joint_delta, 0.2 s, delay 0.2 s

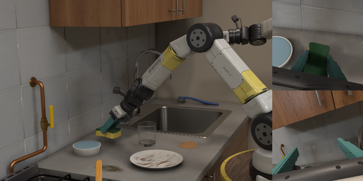R joints 26 -29 -9 137 97 43 65, 484 -275 433, 98 19 -7, 18 -98 -8, 110. L joints -27 41 -16 96 139 -3 45, 791 -11 68, 68 -12 -72, -18 -98 0, 48. Camera -91 1645 603, 40 -89 -19, -91 -41 -2

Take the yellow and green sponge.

R500500500500500500500500 L545417583513490419473498
